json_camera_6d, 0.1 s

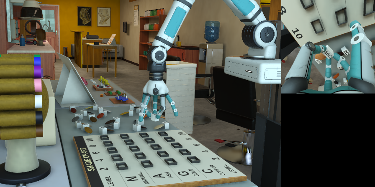R 60 89 1457, -2 98 19, -55 -17 82, 27, tips 0 -21 145, 89 -29 145, 13 18 145, -11 18 145, -89 -29 145. Base. Camera 433, 2 -98 -18
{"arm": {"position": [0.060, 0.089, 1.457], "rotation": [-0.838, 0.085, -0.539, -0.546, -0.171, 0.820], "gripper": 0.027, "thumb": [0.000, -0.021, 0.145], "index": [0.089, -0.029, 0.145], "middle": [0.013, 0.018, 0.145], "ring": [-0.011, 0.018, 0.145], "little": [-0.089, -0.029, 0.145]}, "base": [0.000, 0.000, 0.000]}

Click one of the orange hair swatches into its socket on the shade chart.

{"arm": {"position": [0.080, 0.104, 1.414], "rotation": [-0.926, 0.047, -0.373, -0.376, -0.174, 0.910], "gripper": 0.012, "thumb": [0.000, 0.005, 0.126], "index": [0.090, -0.029, 0.145], "middle": [-0.002, -0.004, 0.129], "ring": [0.003, -0.004, 0.129], "little": [-0.090, -0.029, 0.145]}, "base": [0.000, 0.000, 0.000]}
